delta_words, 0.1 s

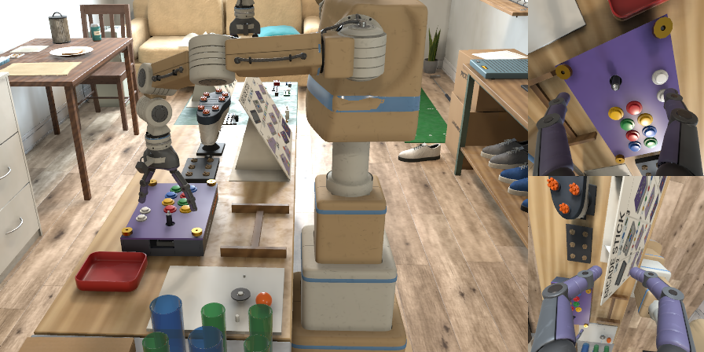R -62 418 1685, 0 100 0, 100 0 9, 38, tips 0 -27 146, 0 27 147. L -251 633 1205, 4 100 -1, -92 4 38, 126, tips 0 75 146, 0 -73 147. Base. Camera 749, -1 43 90, 100 2 0

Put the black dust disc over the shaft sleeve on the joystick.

R right 0 tipaway 0t500500500i500500500 L right 1 near 2 tipaway 0t500494500i500505500 B500500500
